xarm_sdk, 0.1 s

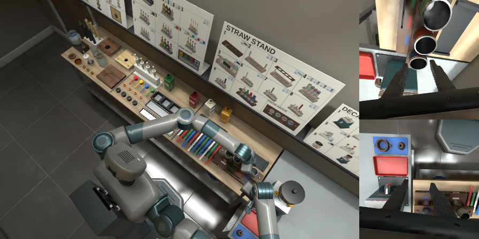R 423 -431 256, 0 0 -100, 0 100 0, 55. L 613 -362 145, 23 -41 -88, 87 48 0, 55. Base. Camera 72 -335 1488, 30 34 -89, 73 -69 -2
right.set_servo_cartesian([423.3, -430.9, 255.9, 180.0, 0.0, 180.0])
right.set_gripper_position(367)
left.set_servo_cartesian([613.0, -362.0, 145.2, 179.8, 28.2, 118.9])
left.set_gripper_position(367)
base.move(0.0, 0.0, 0.0)

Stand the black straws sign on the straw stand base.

right.set_servo_cartesian([431.0, -419.4, 252.7, 180.1, 0.0, 180.0])
left.set_servo_cartesian([599.8, -302.8, 167.1, 180.6, 26.1, 123.8])
base.move(0.0, -0.1, 0.0)
